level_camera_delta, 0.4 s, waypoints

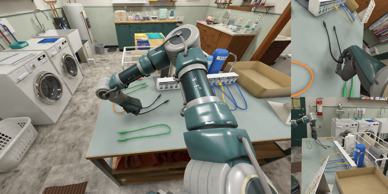R -63 470 374, 0 100 0, 99 0 15, 0, tips 18 37 106, 20 53 108, 6 45 63, -10 43 56, -22 42 51. Base. Head -36 43. Camera 1379, 0 68 73, 100 0 0

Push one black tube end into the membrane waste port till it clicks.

R472540483500501500500t501508496i501493496m500499501r500500500l501499500 B500500500
